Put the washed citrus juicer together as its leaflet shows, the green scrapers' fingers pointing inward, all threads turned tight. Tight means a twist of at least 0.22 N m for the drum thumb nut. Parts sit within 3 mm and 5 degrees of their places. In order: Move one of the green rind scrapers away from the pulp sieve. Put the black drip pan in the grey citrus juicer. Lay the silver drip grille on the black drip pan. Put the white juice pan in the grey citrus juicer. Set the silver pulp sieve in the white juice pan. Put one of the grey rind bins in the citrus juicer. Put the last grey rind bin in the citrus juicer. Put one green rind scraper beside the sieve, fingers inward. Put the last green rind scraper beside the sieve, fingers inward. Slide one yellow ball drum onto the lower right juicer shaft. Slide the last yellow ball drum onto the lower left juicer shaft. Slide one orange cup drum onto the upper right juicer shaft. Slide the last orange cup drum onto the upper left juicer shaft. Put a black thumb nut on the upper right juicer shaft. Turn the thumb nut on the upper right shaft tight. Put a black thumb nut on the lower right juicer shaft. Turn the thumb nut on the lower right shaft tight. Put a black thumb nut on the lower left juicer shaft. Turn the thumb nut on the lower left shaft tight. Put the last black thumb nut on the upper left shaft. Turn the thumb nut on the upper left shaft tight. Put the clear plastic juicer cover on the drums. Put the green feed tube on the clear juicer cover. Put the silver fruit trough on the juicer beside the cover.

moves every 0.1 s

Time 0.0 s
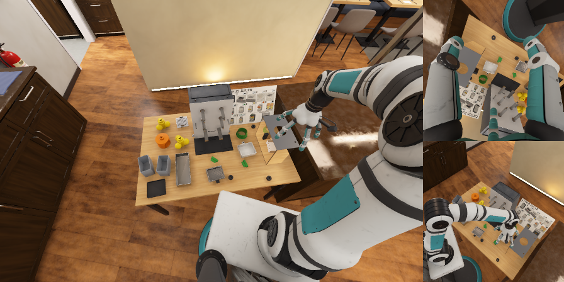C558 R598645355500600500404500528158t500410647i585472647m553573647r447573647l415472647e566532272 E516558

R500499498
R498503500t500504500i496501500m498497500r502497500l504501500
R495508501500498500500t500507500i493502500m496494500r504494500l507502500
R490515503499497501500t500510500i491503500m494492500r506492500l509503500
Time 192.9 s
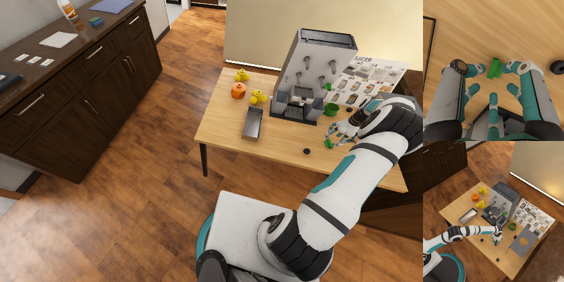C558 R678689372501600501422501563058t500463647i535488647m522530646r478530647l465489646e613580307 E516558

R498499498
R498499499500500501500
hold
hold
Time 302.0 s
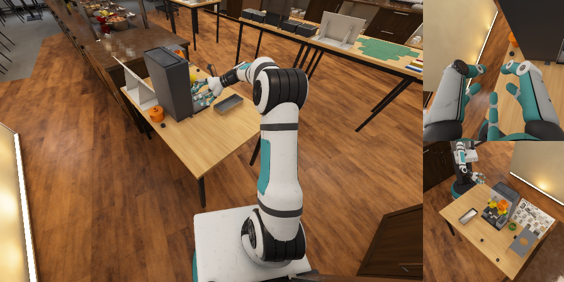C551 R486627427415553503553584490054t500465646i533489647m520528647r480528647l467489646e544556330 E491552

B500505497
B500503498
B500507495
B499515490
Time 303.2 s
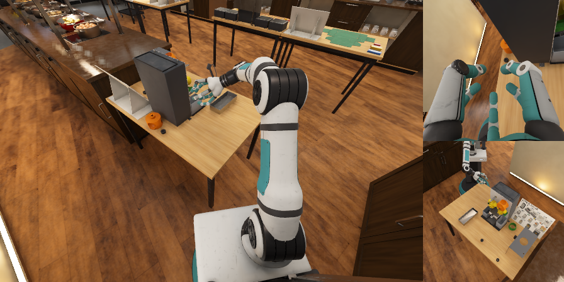C551 R486627427415553503553584490054t500465646i533489647m520528647r480528647l467489646e544556331 E491552

B496565456
B496564457
B496561458
B496558460
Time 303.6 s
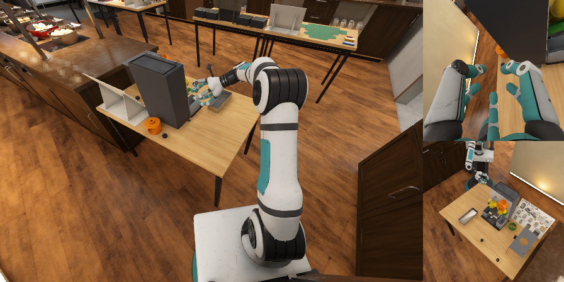C551 R486627427415553503553584490054t500465646i533489647m520528647r480528647l467489646e544556331 E491552

B496554463
B497548467
B497541471
B497534476
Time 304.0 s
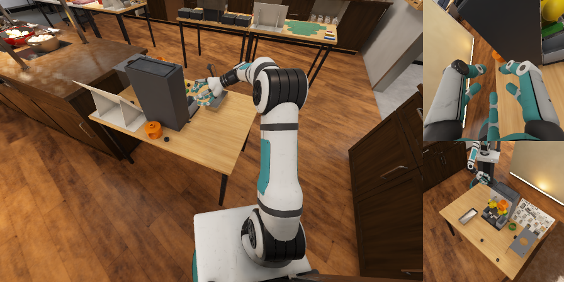C551 R487627427415553503553584490054t500465646i533489647m520528647r480528647l467489646e545556331 E491552

B498525482
B498516489
B499508495
B503507495
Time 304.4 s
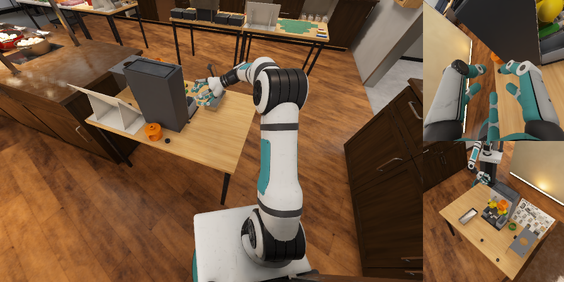C551 R487627427415553503553584490054t500465646i533489647m520528647r480528647l467489646e545556331 E491552

B509517488
B516531478
B521542471
B524547467
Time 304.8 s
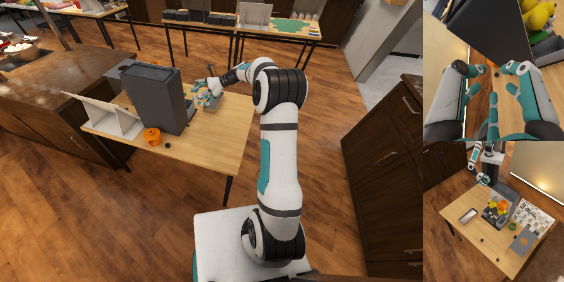C551 R486627427415553503553584490054t500465646i533489647m520528647r480528647l467489646e543556331 E491552

B525547467
B523543469
B518534475
B511521484
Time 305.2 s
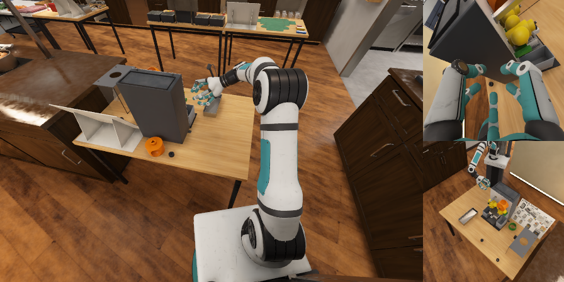C551 R487627427416553503553584490054t500465646i533489647m520528647r480528647l467489646e545555330 E491552

B504508494
hold
hold
hold
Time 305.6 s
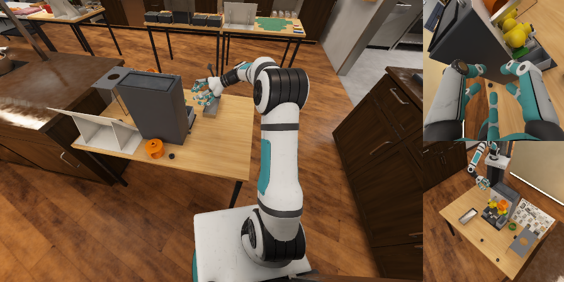C551 R487627427415553503553585490054t500465646i533489647m520528647r480528647l467489646e544555330 E491552

hold
hold
hold
R501499497
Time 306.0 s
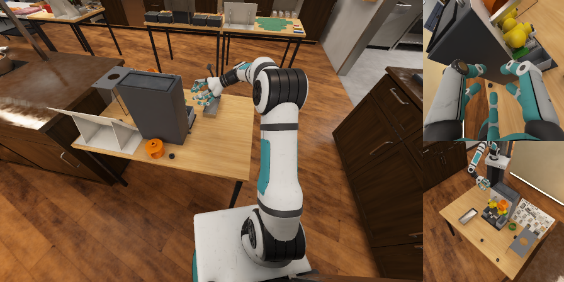C551 R486627427415553503553584490054t500465646i533489647m520528647r480528647l467489646e544556330 E491552

R498502490501497497500
R494505481503492494500
R490508470505488491500
R487512459506485489500
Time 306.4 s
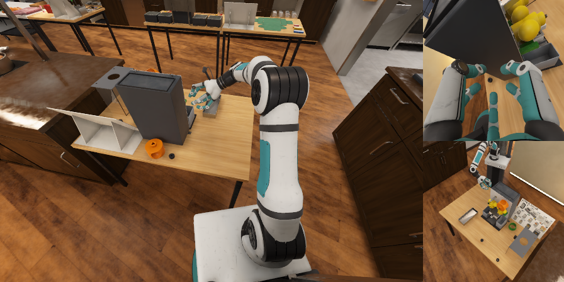C551 R484629421419558498558581497054t500465646i533489647m520528647r480528647l467489646e542553327 E491552

R484514451507481486500
R482517447507479484500
R478518448507478484500
R474519452508477484500
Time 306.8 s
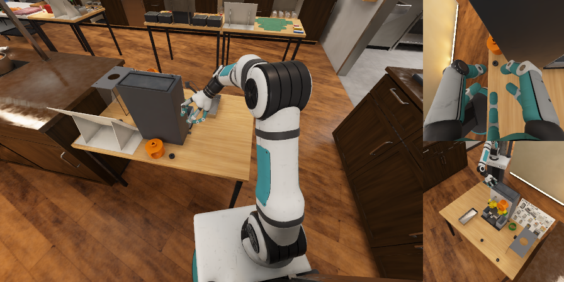C551 R475638396439577482572563529054t500465646i533489647m520528647r480528647l467489646e535546318 E491552

R468519459509477483500
R462520467509477483500
R456521477509477485500
R451523487510477486500
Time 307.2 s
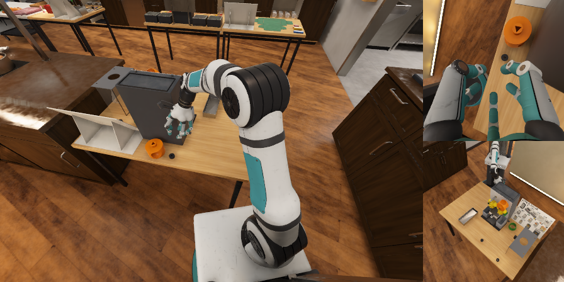C551 R462647383465591478570541558054t500465646i533489647m520528647r480528647l467489646e523547314 E491552

R449525497511477487500
R448526505511477489500
R450528511511478492500
R453528516511479494500
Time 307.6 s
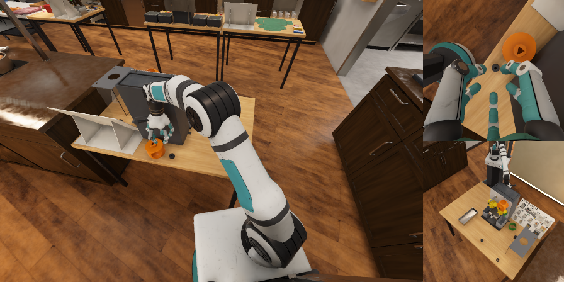C551 R437661384492599487546516587054t500465646i533489647m520528647r480528647l467489646e504561320 E491552

R460526518510480496500
R467524517509482497500
R477519514507486499500
R485513510504491500500
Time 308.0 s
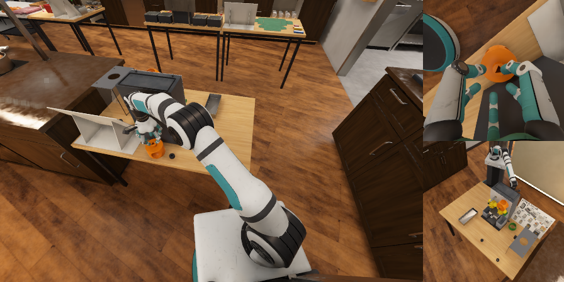C551 R422672391500600498521502598054t500465646i533489647m520528647r480528647l467489646e492578324 E491552

R494505506502496500500
hold
R502498499501500501500
hold
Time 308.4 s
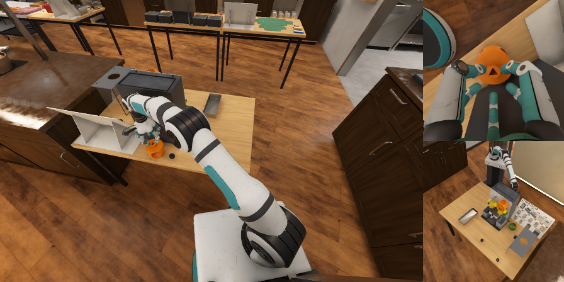C551 R420674393500600500518500598054t500465646i533489647m520528647r480528647l467489646e490580325 E491552

hold
hold
R501503499
R501509499
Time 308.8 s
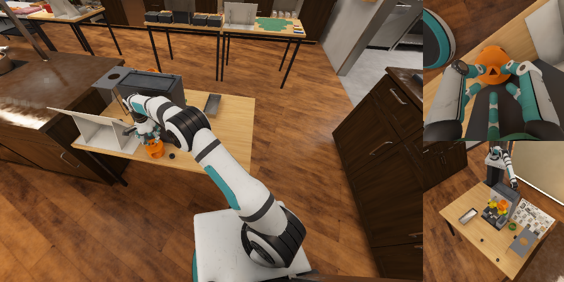C551 R420674393500600500518500598054t500465646i533489647m520528647r480528647l467489646e490580325 E491552

R501514499500501501500
R502517499
R502518499
R501517499
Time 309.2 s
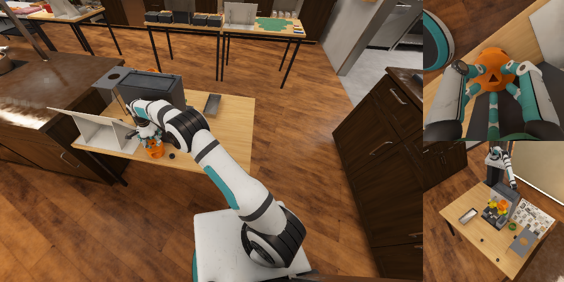C551 R420682393499600500519500598054t500465646i533489647m520528647r480528647l467489646e489583326 E491552

R501511499
R502507499
hold
hold
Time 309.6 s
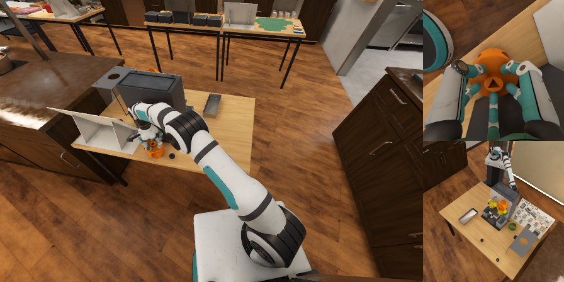C551 R420686393499600500519500598053t500465646i533489647m520528647r480528647l467489646e489585326 E491552

hold
Rt500503500i496501500m498497500r502497500l503501500
Rt500507500i493502500m496494500r504494500l506502500
Rt500510500i490503500m494492500r506492500l509503500
Rt500511500i490503500m494491500r506491500l510504500
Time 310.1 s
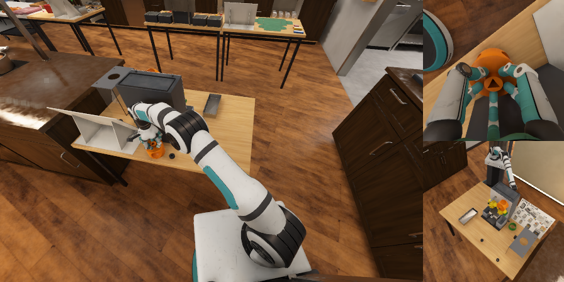C551 R420686393499600500519500598039t500473647i526492647m516522647r484522647l473491646e489585326 E491552

Rt500505498i492503497m495493497r505494497l507503497
Rt500514493i479507489m487483489r512483489l520507490
Rt500522487i470510479m482475480r518475480l529509481
R501499499t500522487i469510479m482474480r518475480l529509481
R501498499m482474479r518475480l529508480
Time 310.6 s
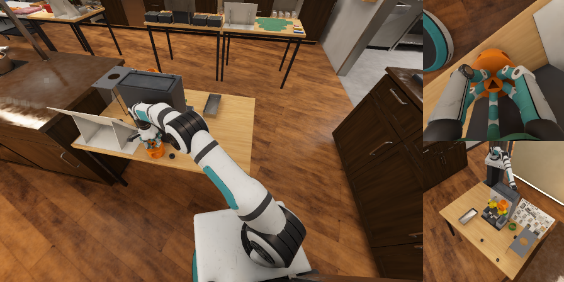C551 R420686393499600500519500598029t500477645i522494645m513518645r487518645l478494645e489585326 E491552

R501495499
R501491499i470509479r519475480
R501486500
R501484499
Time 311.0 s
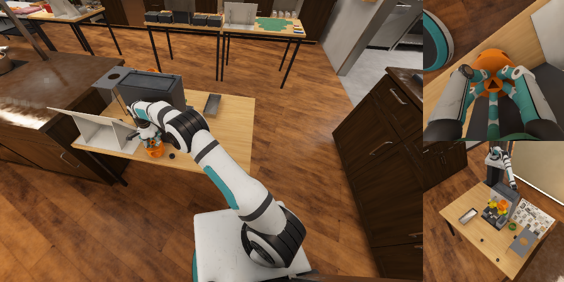C551 R420682393499600500518500598029t500477645i522493645m513518645r487518645l478493645e489584326 E491552

R501482499
R501483499
R501485500
R501490499
